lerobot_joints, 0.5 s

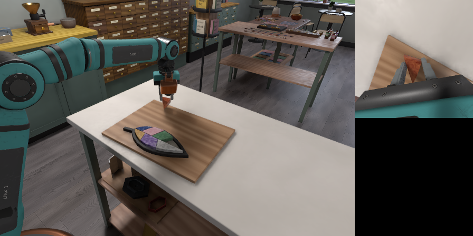R joints 0 17 82 0 81 131, 835 7 924, 0 0 -100, 76 -64 0, 39. Camera 168 -626 1427, 63 54 -56, 66 -75 2
{"j1.pos": -0.5, "j2.pos": 17.4, "j3.pos": 81.6, "j4.pos": 0.1, "j5.pos": 80.6, "j6.pos": 130.5, "grip.pos": 36}

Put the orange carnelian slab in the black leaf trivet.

{"j1.pos": 7.6, "j2.pos": 8.8, "j3.pos": 91.5, "j4.pos": -0.1, "j5.pos": 79.5, "j6.pos": 99.5, "grip.pos": 31}
